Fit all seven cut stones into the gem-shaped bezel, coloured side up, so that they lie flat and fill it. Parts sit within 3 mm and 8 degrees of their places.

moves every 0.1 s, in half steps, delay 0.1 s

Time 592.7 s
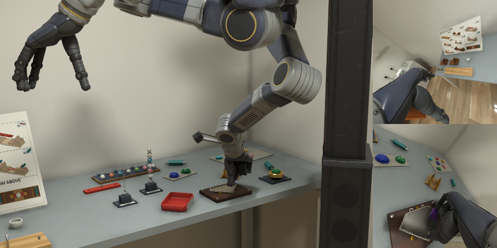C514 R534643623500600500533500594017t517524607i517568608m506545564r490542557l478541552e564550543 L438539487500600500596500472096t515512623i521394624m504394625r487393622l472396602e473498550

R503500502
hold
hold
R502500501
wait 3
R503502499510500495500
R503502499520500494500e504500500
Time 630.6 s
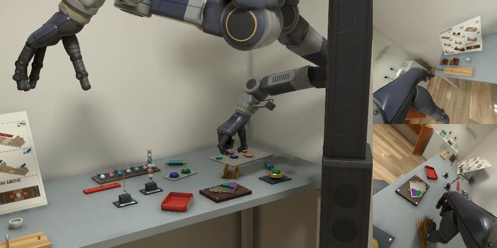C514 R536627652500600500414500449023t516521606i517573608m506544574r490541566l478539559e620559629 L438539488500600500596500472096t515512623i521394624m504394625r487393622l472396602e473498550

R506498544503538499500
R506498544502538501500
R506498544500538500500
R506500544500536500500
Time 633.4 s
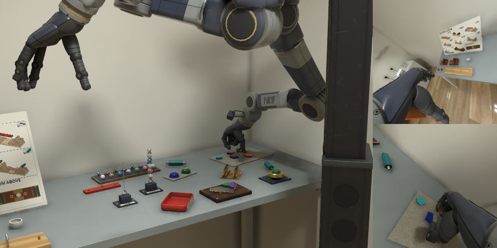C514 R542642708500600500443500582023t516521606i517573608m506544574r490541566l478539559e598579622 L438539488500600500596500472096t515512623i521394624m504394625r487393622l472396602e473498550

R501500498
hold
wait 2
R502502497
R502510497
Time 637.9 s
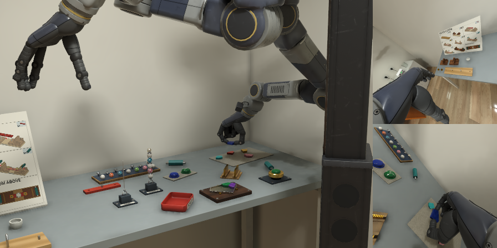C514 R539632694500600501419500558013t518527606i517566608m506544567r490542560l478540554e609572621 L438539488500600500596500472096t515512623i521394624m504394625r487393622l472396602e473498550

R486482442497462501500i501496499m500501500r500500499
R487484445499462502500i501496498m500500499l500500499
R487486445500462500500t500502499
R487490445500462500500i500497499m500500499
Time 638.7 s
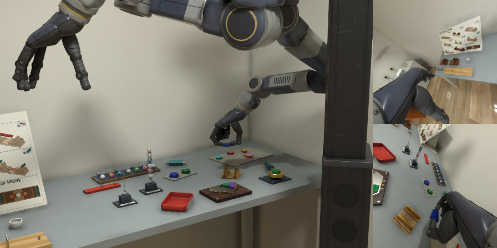C514 R532626670500600500400500503013t518527606i517566608m506544567r490541560l479540554e617564624 L438539488500600500596500472096t515512623i521394624m504394625r487393622l472396602e473498550

R487500445500462500500
R487500445500464500500
R487502445499462502500
R489504446499462502500
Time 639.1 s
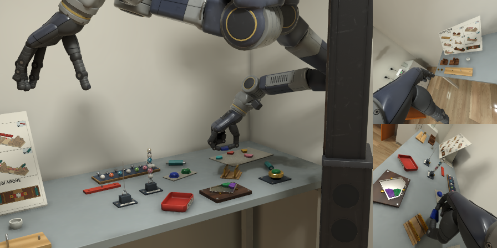C514 R529627658500600500403500475014t518527606i517566608m506544568r490542560l479540554e618562627 L438539488500600500596500472096t515512623i521394624m504394625r487393622l472396602e473498550

R487506445500462500500
R487506445500462500500
R488510443498462499500
R486512442500464500500
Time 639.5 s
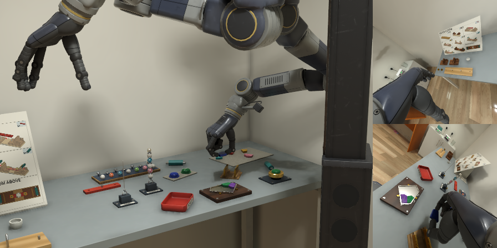C514 R526628646500600500415500448014t518527606i517566608m506544568r490542560l479540554e616562632 L438539488500600500596500472096t515512623i521394624m504394625r487393622l472396602e473498550

R486514442500464500500
R486514442500462500500e475508534
R486518439500462500500e469510535
R486522439500464500500
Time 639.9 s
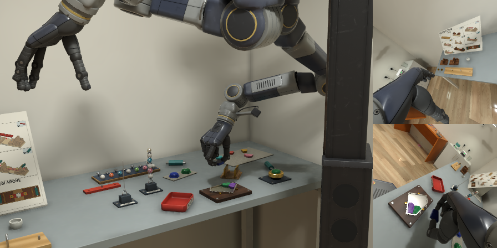C514 R523632634500600500433501425014t518527606i517566608m506544568r490542560l479540554e611564639 L438539488500600500596500472096t515512623i521394624m504394625r487393622l472396602e473498550

R488524443500466500500
R489524449499470502500
R491524457499478502500
R494524468500486500500
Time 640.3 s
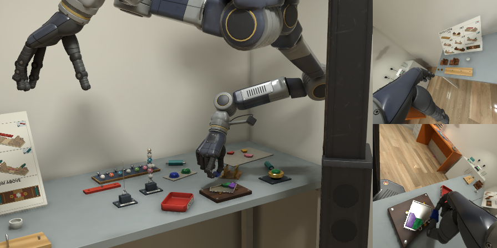C514 R519637622500600500453500412014t518527606i517566608m506544568r490542560l479540554e604567643 L438539488500600500596500472096t515512623i521394624m504394625r487393622l472396602e473498550

R495522478
R498518487
R501512494
R501508498
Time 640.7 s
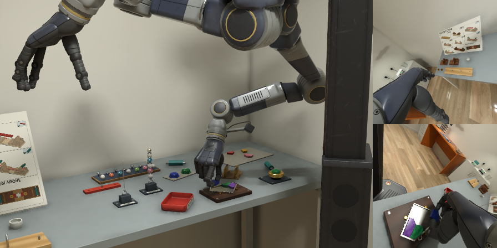C514 R518642618500600500457500410014t518527606i517566608m506544568r490542560l479540554e600570643 L438539488500600500596500472096t515512623i521394624m504394625r487393622l472396602e473498550

R500504500
R500502500
hold
hold
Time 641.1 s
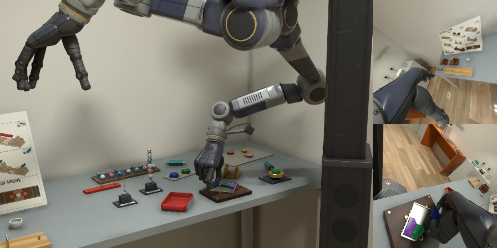C514 R518643618500600500457500410014t518527606i517566608m506544568r490542560l479540554e600570643 L438539488500600500596500472096t515512623i521394624m504394625r487393622l472396602e473498550

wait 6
R504502498494496501500
R504502498491492504500
R503504499492492505500
R501504498
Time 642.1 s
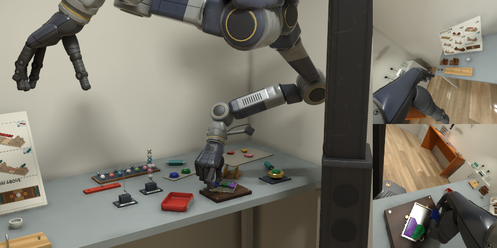C514 R518643618499600496460496409014t518527606i517566608m506544568r490542560l479540554e599571643 L438539488500600500596500472096t515512623i521394624m504394625r487393622l472396602e473498550

R501506498500500500500
R501506498
R503506499
Rt499501500i500498499
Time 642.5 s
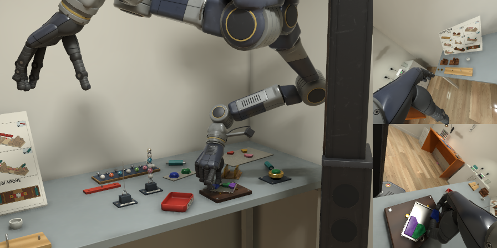C514 R518645618498600495461495408014t518527606i517566608m506544568r490542560l479540554e599571642 L438539488500600500596500472096t515512623i521394624m504394625r487393622l472396602e473498550

Rt499500500i500499500
R501500498t500499500i500501500
Rt500498500i500502500
Rt500497500i500503500
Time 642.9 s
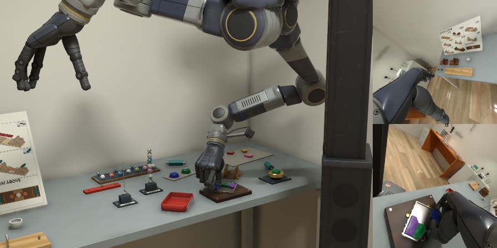C514 R518645618498600495461495408014t517526607i517567608m506544568r490542560l479540554e599571642 L438539488500600500596500472096t515512623i521394624m504394625r487393622l472396602e473498550

hold
Ri500502500m500500502r500500502l500500502
Rm500499504
Rm500499505r500500503
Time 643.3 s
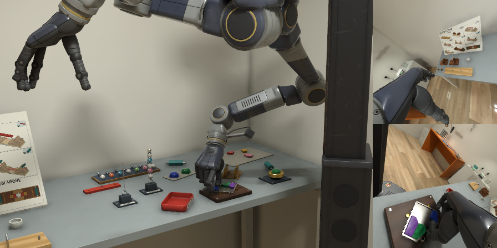C514 R518645618498600495461495408019t517523607i517570608m506544569r490541561l479540555e598571642 L438539488500600500596500472096t515512623i521394624m504394625r487393622l472396602e473498550

Rl500500502
Rm500500502r500500502
Rr500500502l500500502
hold
R503498499t500501500i500499500m500500501r500499502l501499502
R502490501t500503499i500497499m500501500r500499501l501499501
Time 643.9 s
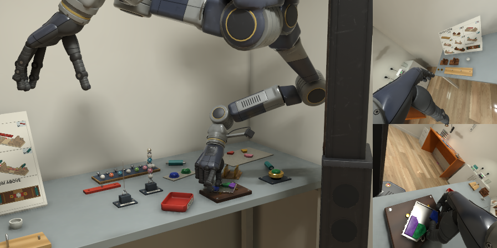C514 R518645618498600495461495408018t517523607i517570608m506543574r490541565l478540558e598571642 L438539488500600500596500472096t515512623i521394624m504394625r487393622l472396602e473498550

R502480504t500502500i500498500
R506474518502508501500t500504499i500497499m500500499e514486508
R509470531502516501500t500499500i499500500m500500501
R513470548501522498500t499500500i500501500
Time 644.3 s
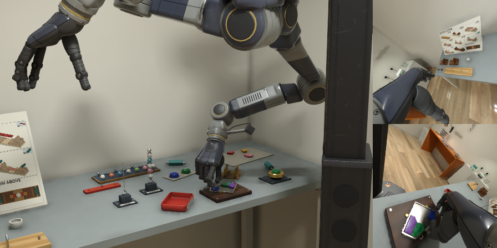C514 R519642619498600496459495409015t517526606i517568608m506544574r490541566l479539559e600570643 L438539488500600500596500472096t515512623i521394624m504394625r487393622l472396602e473498550

R514470561501528498500t500499500i500501500m500500501
R517472567500534500500
R519476573500536500500
R517480572500538500500
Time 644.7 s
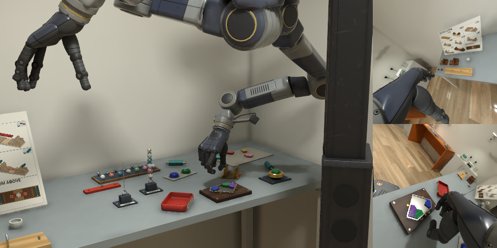C514 R522635632498600497441496420015t517526606i517568607m506544575r490541566l479539559e608566641 L438539488500600500596500472096t515512623i521394624m504394625r487393622l472396602e473498550

R518482570501538498500e524486484
R518486570503538499500e520488487
R516488569503538499500
R516490566501538498500
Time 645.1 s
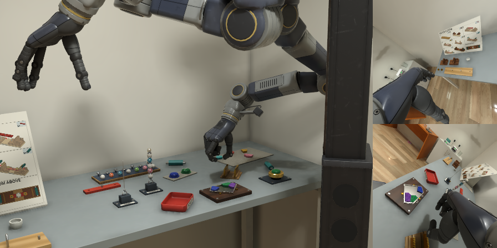C514 R525631648497600498420497440015t517526606i517568607m506544575r490541566l479539559e613563637 L438539488500600500596500472096t515512623i521394624m504394625r487393622l472396602e473498550

R516492566500538500500
R516494566500538500500
R516494566501538498500
R516496566503538499500
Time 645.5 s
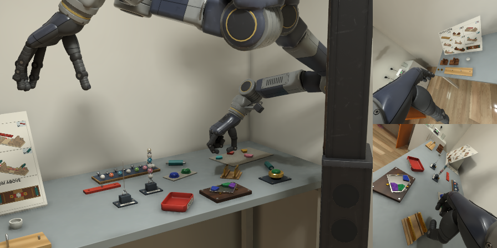C514 R529630663497600498406497466015t517526606i517568607m506544575r490541566l479539559e614563633 L438539488500600500596500472096t515512623i521394624m504394625r487393622l472396602e473498550

R517498564503538499500
R517500564501538498500e497502501
R516502566500538500500e496500507
R516504569500538500500
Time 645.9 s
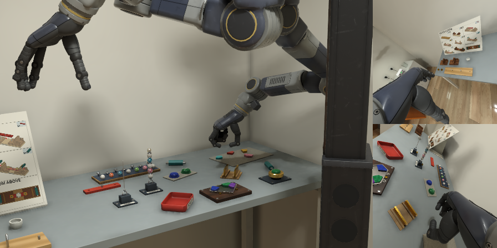C514 R532629678498600500400498494015t517526606i517568607m506544575r490541566l479539559e614564632 L438539488500600500596500472096t515512623i521394624m504394625r487393622l472396602e473498550

R516506569501538498500
R516508569501538498500
R517510572503538499500
R518512574503538499500
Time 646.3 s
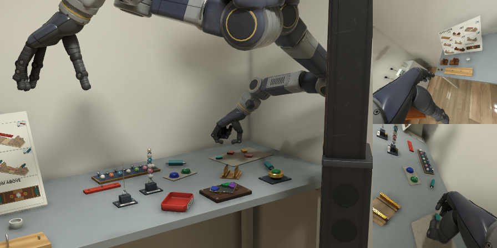C514 R535631694499600499403499524015t517526606i517568607m506544575r490541566l479539559e612565634 L438539488500600500596500472096t515512623i521394624m504394625r487393622l472396602e473498550

R518516574500538500500
R516520569500534500500
R516522562501528498500
R513522551501520498500
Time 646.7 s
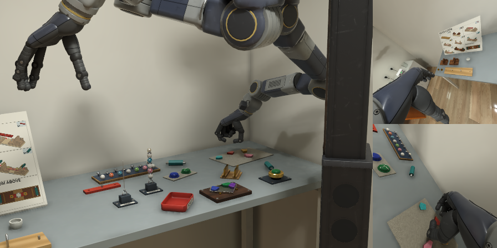C514 R539635710499600499413499550015t517526606i517568607m506544575r490541566l479539559e608567639 L438539488500600500596500472096t515512623i521394624m504394625r487393622l472396602e473498550

R511520540503514499500
R508518526
R504516512501502498500
R502512504
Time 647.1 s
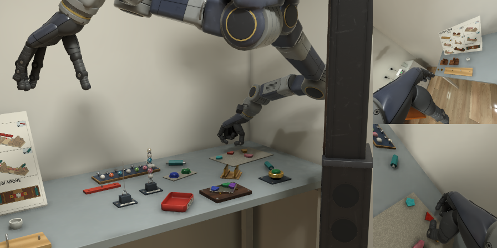C514 R541640720500600500419500559015t517526606i517568607m506544575r490541566l479539559e604567644 L438539488500600500596500472096t515512623i521394624m504394625r487393622l472396602e473498550

R501508498
hold
R502500497
R501500498
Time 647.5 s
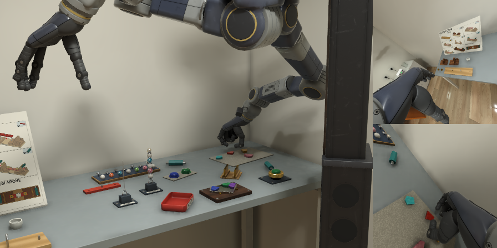C514 R541642721501600500419501559015t517526606i517568607m506544575r490541566l479539559e602567644 L438539488500600500596500472096t515512623i521394624m504394625r487393622l472396602e473498550

hold
hold
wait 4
R502496497
hold
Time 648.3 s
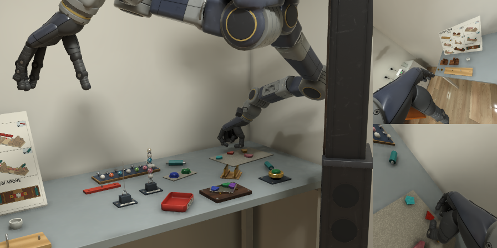C514 R541642721501600500419500559015t517526606i517568607m506544575r490541566l479539559e602567644 L438539488500600500596500472096t515512623i521394624m504394625r487393622l472396602e473498550

hold
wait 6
R499504497
R499512497
R501520498
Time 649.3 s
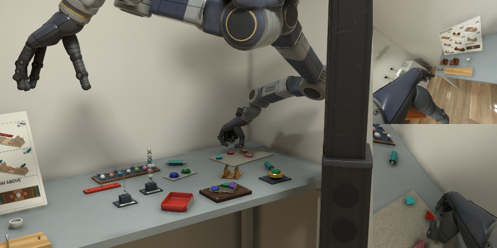C514 R541643720501600500419501559015t517526606i517568607m506544575r490541566l479539559e602568644 L438539488500600500596500472096t515512623i521394624m504394625r487393622l472396602e473498550

R501528498
R502526497
R502518497
R501510498
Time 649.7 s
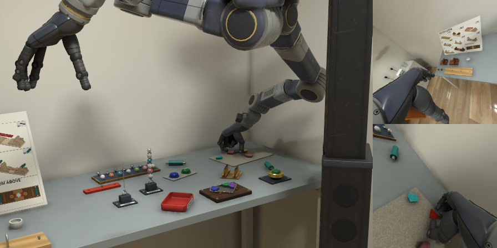C514 R541648720500600500419501559015t517526606i517568607m506544575r490541566l479539559e600569644 L438539488500600500596500472096t515512623i521394624m504394625r487393622l472396602e473498550

R501504498
R502504497499500502500i500501501
Rt500500501
Ri500501502
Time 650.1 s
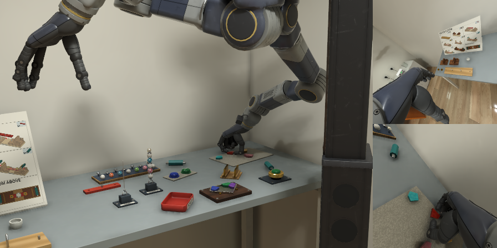C514 R541649720500600500420500559015t517526606i517568607m506544575r490541566l479539559e599570645 L438539487500600500596500472096t515512623i521394624m504394625r487393622l472396602e473498550

Rt500504501i500497502
Rt500505500i500496501
Ri500496500
Ri500495500
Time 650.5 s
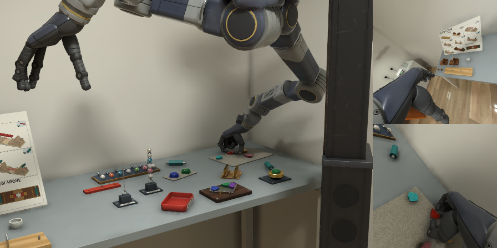C514 R541649720499600500420500559012t517528606i518566607m506544575r490541566l479539559e599570645 L438539487500600500596500472096t515512623i521394624m504394625r487393622l472396602e473498550

hold
Rt500501501i500496501
Rt500502501i500496501
Rt500499500i500500501
Rt500501499i500498499m500500497r500500498l500500499
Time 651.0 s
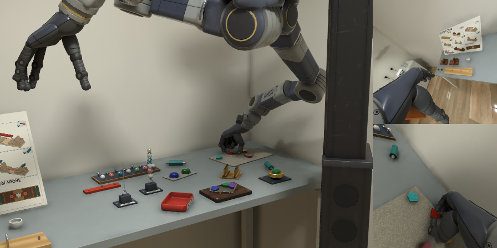C514 R541649721499600500420499559006t517531607i518561608m506544574r490541566l479539559e599570645 L438539487500600500596500472096t515512623i521394624m504394625r487393622l472396602e473498550

Rr500500497l500500497
R502504497t501504499i501496499m500500497
R502498497m500500497r500500497l501500497
R502494497m500500497r500500497
R502488497m500500497l500501498
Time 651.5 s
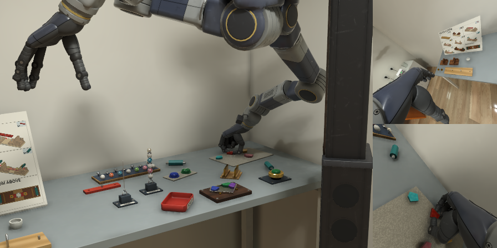C514 R541649720500600500420500559006t518531606i518561607m506544570r491540562l479539556e599570644 L438539488500600500596500472096t515512623i521394624m504394625r487393622l472396602e473498550

R501482498t500502499i500498499m500500497r499501498
R501484498
R502490497
Rt500501499m500500501
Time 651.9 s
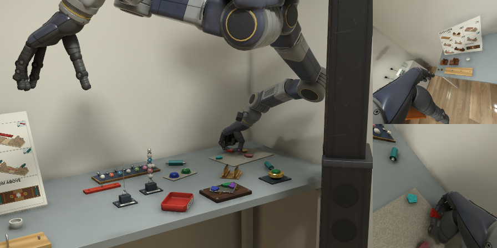C514 R541646720500600500420500559005t518532606i518561607m507544567r490541560l479540554e600569644 L438539488500600500596500472096t515512623i521394624m504394625r487393622l472396602e473498550

R501498498
hold
hold
R501490498
R502478497
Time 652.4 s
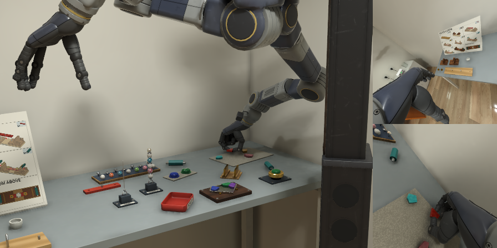C514 R541646720500600500420500559005t518532606i518561608m507544568r490541560l479540554e601569644 L438539488500600500596500472096t515512623i521394624m504394625r487393622l472396602e473498550

R500466488
R498458477500502500500
R493452458
R490452440500502500500
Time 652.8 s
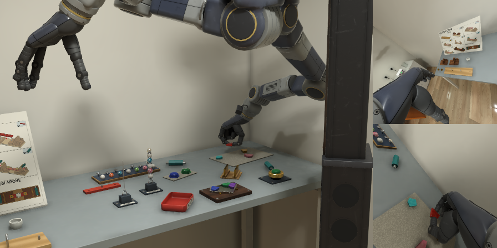C514 R541639717500600500420500560005t518532606i518561608m507544568r490541560l479540554e604567642 L438539488500600500596500472096t515512623i521394624m504394625r487393622l472396602e473498550

R487456422500504500500
R485460411500506500500
R484468403
R484476401500504500500t500502499i501496499m500500499
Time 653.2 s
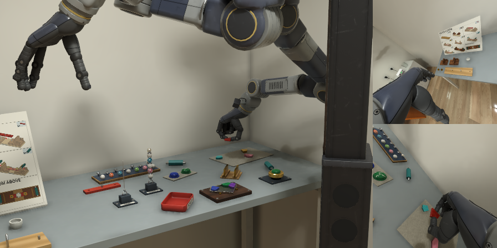C514 R538629700500600501422500563005t518532606i518561608m507544568r490541560l479540554e610569630 L438539488500600500596500472096t515512623i521394624m504394625r487393622l472396602e473498550

R482484400498506499500
R482490400498506499500t500503499i501495498m500500498r500501499l500501499
R484496401500504500500r500501498
R484500401499504502500m500501498l500501498
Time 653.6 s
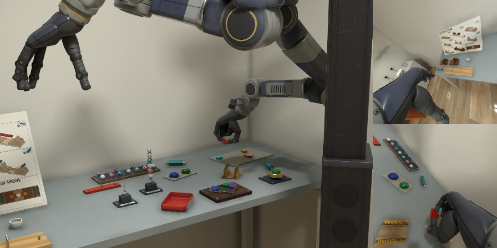C514 R533626678500600501425500566005t518532606i518561608m507544566r490542559l478541554e612571612 L438539488500600500596500472096t515512623i521394624m504394625r487393622l472396602e473498550

R483506398497504501500
R482510400498504499500
R484516401498504499500
R484520401498504499500
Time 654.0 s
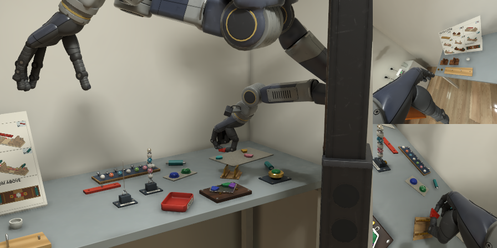C514 R529628656500600501427500569006t518532606i518561608m507545565r490542558l478541552e613569597 L438539487500600500596500472096t515512623i521394624m504394625r487393622l472396602e473498550

R484524401500504500500
R485530406499504502500
R486532416497504501500
R488532429e483488455
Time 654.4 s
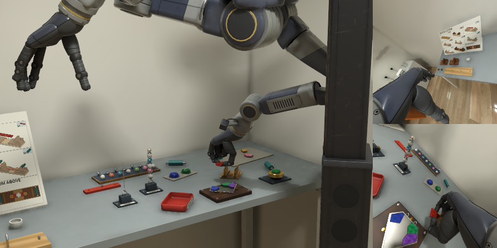C514 R526634636500600500430500571006t518532606i518561608m507545565r490542558l478541552e611564581 L438539487500600500596500472096t515512623i521394624m504394625r487393622l472396602e473498550

R491530445500500500500e492492474
R495528459i500496498e498496492
R499524476t499502499i500497499m500499501l501499501e497500498
R500518488m500499502r500500501l501499502e496502500
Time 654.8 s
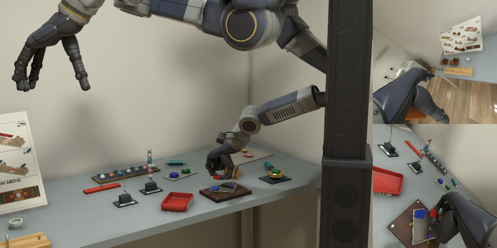C514 R523640624500600500431500572006t518532606i518561608m507545565r490542558l478541552e609562574 L438539487500600500596500472096t515512623i521394624m504394625r487393622l472396602e473498550

R500512496r500500502
R502508501m500500502
R502504501
R502502501
